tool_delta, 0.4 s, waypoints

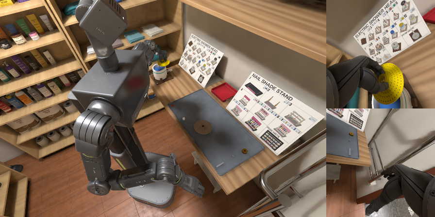R 39 787 205, 0 100 0, 96 0 -27, 81, tips 13 -10 103, 18 89 104, 3 90 105, -11 90 102, -24 88 86. L -79 731 1147, 0 100 -1, -78 0 -62, 21, tips 14 -22 104, 20 -55 105, 5 -56 105, -9 -35 49, -18 -34 44. Base. Camera 925, -8 75 65, 99 11 0

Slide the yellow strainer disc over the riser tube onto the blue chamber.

R500500500t500500500 L445517515500499484485t500492499i499504499m500503500r500500500l500500500 B500500500
